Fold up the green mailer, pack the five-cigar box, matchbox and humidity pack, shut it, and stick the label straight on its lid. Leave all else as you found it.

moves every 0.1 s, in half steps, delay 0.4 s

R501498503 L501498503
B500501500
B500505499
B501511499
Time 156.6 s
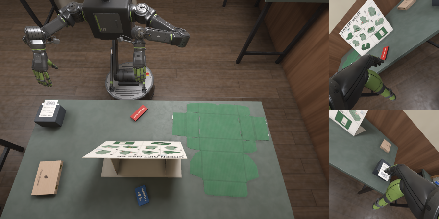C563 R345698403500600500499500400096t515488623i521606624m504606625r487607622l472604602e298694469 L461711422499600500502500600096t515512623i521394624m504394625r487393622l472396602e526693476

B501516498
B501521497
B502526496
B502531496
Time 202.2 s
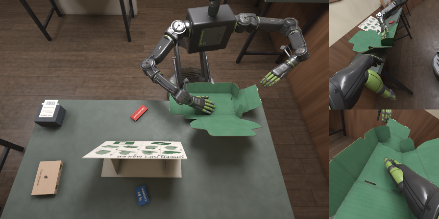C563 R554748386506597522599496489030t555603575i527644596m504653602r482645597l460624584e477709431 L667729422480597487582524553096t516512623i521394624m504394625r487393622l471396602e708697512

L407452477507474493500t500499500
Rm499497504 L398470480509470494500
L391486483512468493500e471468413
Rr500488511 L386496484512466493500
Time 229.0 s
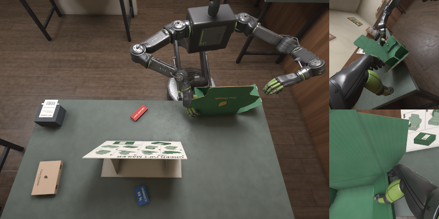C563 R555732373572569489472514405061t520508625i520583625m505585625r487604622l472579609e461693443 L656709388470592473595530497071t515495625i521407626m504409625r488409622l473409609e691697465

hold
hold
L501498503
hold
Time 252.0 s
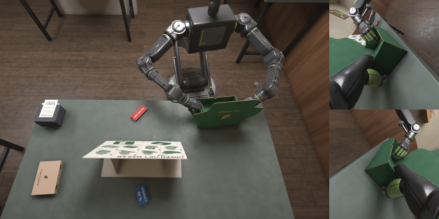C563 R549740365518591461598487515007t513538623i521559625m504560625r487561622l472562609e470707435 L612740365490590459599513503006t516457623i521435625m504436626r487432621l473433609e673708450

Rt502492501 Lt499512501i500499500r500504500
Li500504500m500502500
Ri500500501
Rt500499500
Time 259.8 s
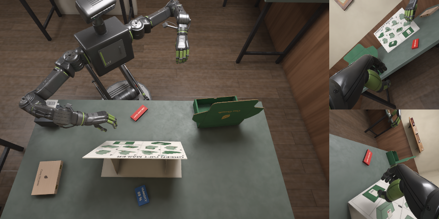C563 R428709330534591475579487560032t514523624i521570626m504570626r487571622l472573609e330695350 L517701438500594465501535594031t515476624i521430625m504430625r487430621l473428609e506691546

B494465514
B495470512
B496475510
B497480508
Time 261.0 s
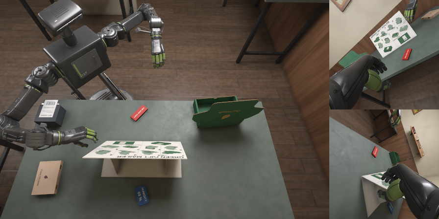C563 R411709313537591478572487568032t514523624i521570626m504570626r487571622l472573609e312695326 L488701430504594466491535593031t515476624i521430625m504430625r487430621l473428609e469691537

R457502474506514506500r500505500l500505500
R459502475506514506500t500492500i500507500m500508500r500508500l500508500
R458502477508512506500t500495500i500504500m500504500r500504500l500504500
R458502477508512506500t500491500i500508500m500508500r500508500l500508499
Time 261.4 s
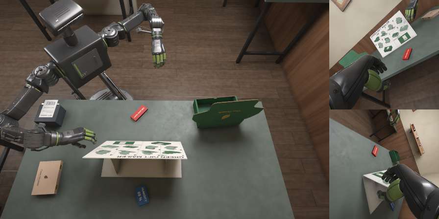C563 R408709311534592479575487565039t515520624i521574625m504574625r487575622l472576609e310695327 L488701430503594465491535593031t515476624i521430625m504430625r487430621l473428609e469691537

R459502475506514506500t500495500i500504500m500504500r500504500l500503500
R461502476506514506500t500491500i500509500m500509500r500509499l501506499
R461500476507512504500t500495500i500505500m500505500r500504499l500503499
R458500477508512506500t500491500i500510500m501510500r500509500l500508497
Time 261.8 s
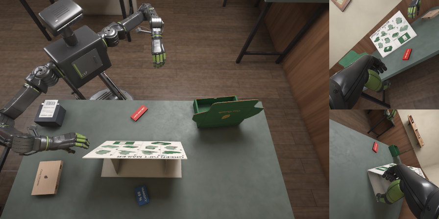C563 R398710305528594481581487557055t515512624i521582626m504582625r487583622l472585610e305695329 L488701430503594465491535593031t515476624i521430625m504430625r487430621l473428609e469691537

R458502477507512507500t500495500i500505500m501505500r500505500l499506498
R459502475506512506500t500491500i500509500m500509500r500509500l500508497
R459500475507514504500i500505500l500505497
R459500475507514504500t501491499i500508499m500509500r500509500l500507496
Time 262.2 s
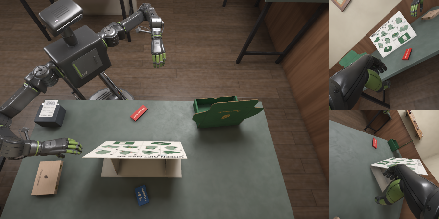C563 R389710300523596483587488547072t515503624i521590626m503590625r487591621l473591609e300694331 L488701430503594465491535593031t515476624i521430625m504430625r487430621l473428609e469691537

R461502476506512506500r500507500
R461502476507512507500t500492497i500508497m500508498r500509498l499508496
R459502475508514506500t500495498l499509495
R459502475506514506500t500491495i500512494m500509495r500508495l500507495
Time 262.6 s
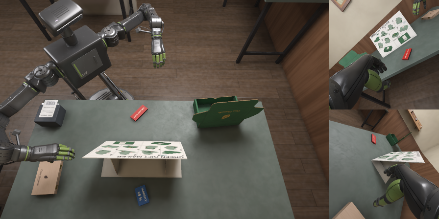C563 R380711294517598486592489538092t515493624i521601626m504600626r487600622l473598606e297694333 L488701430503594465491535593031t515476624i521430625m504430625r487430621l473428609e469691537

R459502475506512506500t500496497i500505496m500504497r501504497l500504497
R461500476506512506500t500492495i500509493m500509494r501508494l500507495
R461500476507512504500t499497498i500502498m500502499r500501499l499506496
R459502475507514504500t500491495i500510493m500509494r500509494l499509492
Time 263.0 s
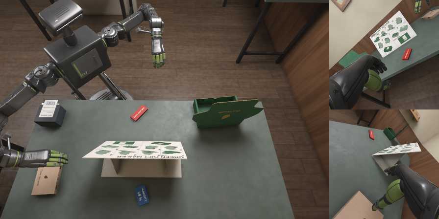C563 R371712289512599490596491528096t515485622i521607624m504609624r487610620l472606601e295694334 L488701430503594465491535593031t515476624i521430625m504430625r487430621l473428609e469691537

R459502475507514507500t499493495i500508494m500507494r500507495l499507494
R461502476507512507500t500491493i500510492m500510492r500509493l498510490
R464504478506512506500t500496496i500504496m500504496r500504496l499505495
R471516483504510505500t501494495i500506495m500506495r500506495l498505494
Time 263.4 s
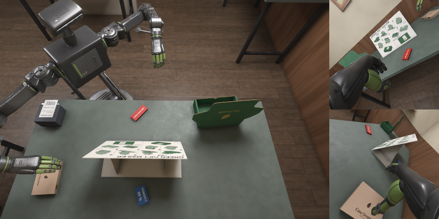C563 R362712284507600494598494519096t515477617i521616618m504617619r488617615l472612597e295694334 L488701430503594465491535593031t515476624i521430625m504430625r487430621l473428609e469691537

R479528488503506502500t500496496r500505496l499503496
R488542492
R497546498t500499498
R502530501
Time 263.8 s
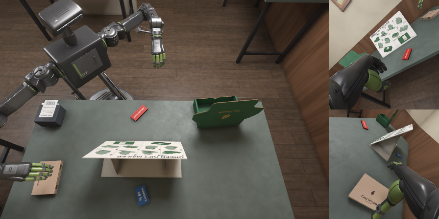C563 R353714278502600499600498509096t515468611i521626610m504626612r488626608l470622587e295693334 L488701430503594465491535593031t515476624i521430625m504430625r487430621l473428609e469691537

hold
hold
hold
R500498500
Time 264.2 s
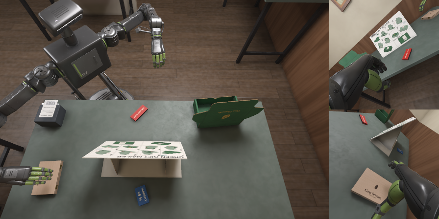C563 R349722276501600501600499506096t515464607i521630607m504630608r487631605l470623586e293694335 L488701430503594465491535593031t515476624i521430625m504430625r487430621l473428609e469691537

hold
R499498497
hold
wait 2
R504530498
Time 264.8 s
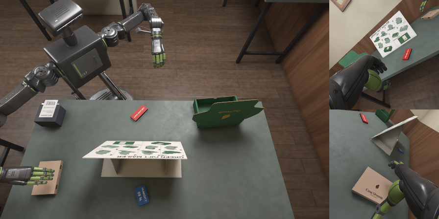C563 R349723276501600500600499506096t515464606i521630607m504630608r487631605l470623586e293695336 L488701430503594465491535593031t515476624i521430625m504430625r487430621l473428609e469691537

R505558496
R502564497
R499554497
R500546500
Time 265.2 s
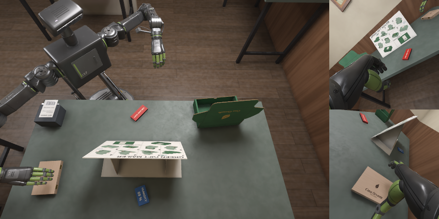C563 R350726276501600500600499506096t515464606i521630607m504630608r487631604l470623586e293695336 L488701430503594465491535593031t515476624i521430625m504430625r487430621l473428609e469691537

R502538501
R502522501
hold
hold
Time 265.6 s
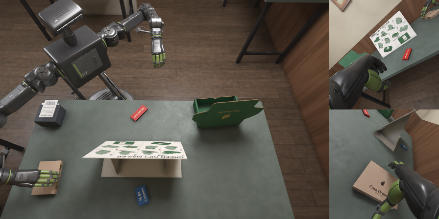C563 R350737275501600501600499506096t515464606i521630607m504630608r487631604l470623586e292696336 L488701430503594465491535593031t515476624i521430625m504430625r487430621l473428609e469691537

Rt500504504i500494505m500494505r500494505l502494507
Rt500512510i500488510m500488510r500488510l502489511
Ri500488510m500488510r500488510l501488511
Rt500509507i500487509m500488509r500488509l500488509
Rt500506504i500500499m500487508r500487508l500490507
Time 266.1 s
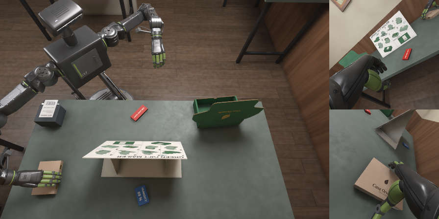C563 R350742275501600500600499506096t515464606i521630607m504630608r487631604l470623586e291697337 L488701430503594465491535593031t515476624i521430625m504430625r487430621l473428609e469691537

Rm500487506r500486506l500491506
Rt500504502m500491503r500499500l500492505
Rt500505502m500503498
Rt500509505
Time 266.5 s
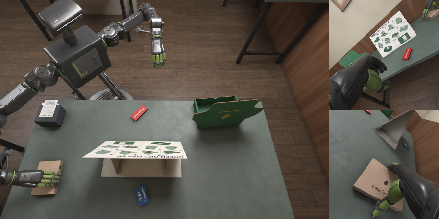C563 R350741275501600500600499506096t515475616i521618617m504617619r488618616l472609599e291697337 L488701430503594465491535593031t515476624i521430625m504430625r487430621l473428609e469691537

Rt500503502i500499501m500499501r500501500l500507495
Rt500507501i500495502m500493502r500499500
Rt500514502i499491504m500491503r500497501l500507496
Rt500517503i499491504m500492502
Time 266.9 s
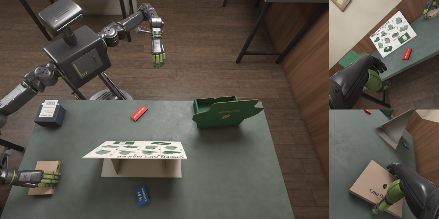C563 R350741275501600500600499506096t515482620i521621614m504609623r487612619l472599605e291697337 L488701430503594465491535593031t515476624i521430625m504430625r487430621l473428609e469691537

Ri500492504m500489502l500498501
Rt499515503i500494503m501487502l500497502
Rm501486502r500498501
Rt499516503l500499501
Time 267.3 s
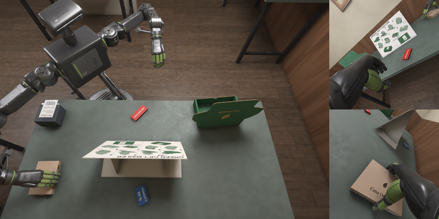C563 R350741275501600500600499506096t516488622i521614617m504609624r488611619l472607600e291697337 L488701430503594465491535593031t515476624i521430625m504430625r487430621l473428609e469691537

Rt499517503
Rr500498501
R500496500
R500480500
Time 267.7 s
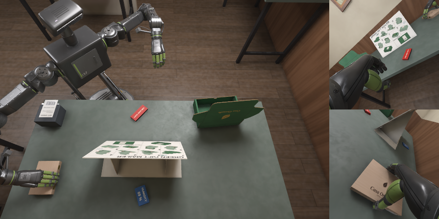C563 R350741275502600500600498506096t516489622i521611619m504609625r487610620l472605602e291697337 L488701430503594465491535593031t515476624i521430625m504430625r487430621l473428609e469691537

R503458499
R502436501
R502422501t498517503r500497501
R502406501
R502402501
R502436501
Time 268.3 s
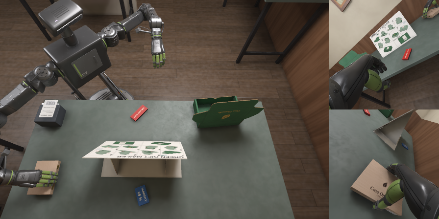C563 R350736275501600500600499506096t516489622i521611619m504609625r487610620l472604602e292696336 L488701430503594466491535593031t515476624i521430625m504430625r487430621l473428609e469691537

hold
hold
hold
hold
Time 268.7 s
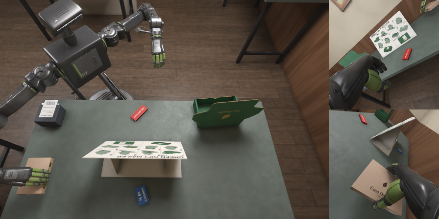C563 R350717275502600500600498506096t516489623i521611619m504609625r487610620l472604602e296694333 L488701430503594465491535593031t515476624i521430625m504430625r487430621l473428609e469691537

hold
hold
Rt497517502r501496501
hold
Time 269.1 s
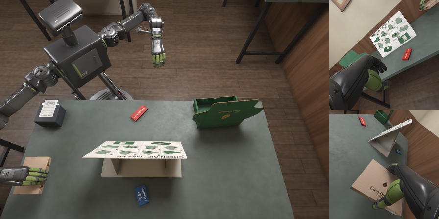C563 R350716275501600500600499506096t516489623i521611619m504610625r487610620l472604602e296694333 L488701430503594465491535593031t515476624i521430625m504430625r487430621l473428609e469691537

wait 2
B501504498
B503511496
R505496503 B504517493
R508494506499500502500t496515501i500493502m501484501 B506523491
B507528489
B509533488
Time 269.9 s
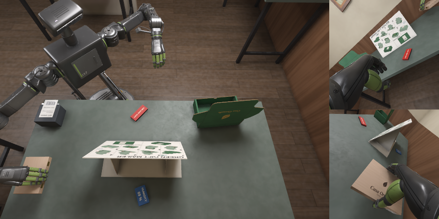C563 R349716276501600501600498506096t516491623i521612619m504610624r488611620l472604602e296694334 L488701430504594466492535593031t515476624i521430625m504430625r487430621l473428609e469691537

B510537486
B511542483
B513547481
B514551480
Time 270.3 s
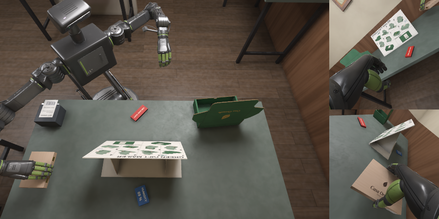C563 R356716284501600500600499502096t516491623i521613619m504611624r488611619l472604602e304694343 L499701433502594465495535594031t515476624i521430625m504430625r487430621l473428609e484691541

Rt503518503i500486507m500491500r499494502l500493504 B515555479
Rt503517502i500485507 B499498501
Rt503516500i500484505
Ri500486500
